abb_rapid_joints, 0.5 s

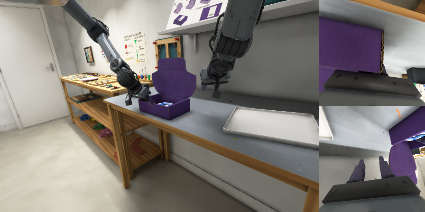R joints 65 57 -124 95 17 0 68, 492 -218 924, 55 60 -59, -73 68 0, 42. L joints 53 22 -124 93 -1 -69 124, 400 84 822, 64 3 -77, -4 100 0, 14. Torso joints 664. Base. Camera -108 -612 1083, 60 74 -31, 76 -65 -9
T_ROB_R: MoveAbsJ [64.6,56.5,-123.7,95.1,16.5,0.0,68.0], vmax, fine, tool0;
T_ROB_R: g_MoveTo 42.2;
T_ROB_L: MoveAbsJ [53.5,22.4,-124.0,93.4,-0.7,-68.7,123.5], vmax, fine, tool0;
T_ROB_L: g_MoveTo 13.7;
Set_torso [663.6];
Set_base [0.0,0.0,0.0];

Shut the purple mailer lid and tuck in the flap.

T_ROB_R: MoveAbsJ [64.7,54.3,-122.5,93.0,15.4,0.0,69.5], vmax, fine, tool0;
T_ROB_L: MoveAbsJ [53.7,21.1,-126.1,91.8,1.3,-69.0,124.0], vmax, fine, tool0;
T_ROB_L: g_MoveTo 11.1;
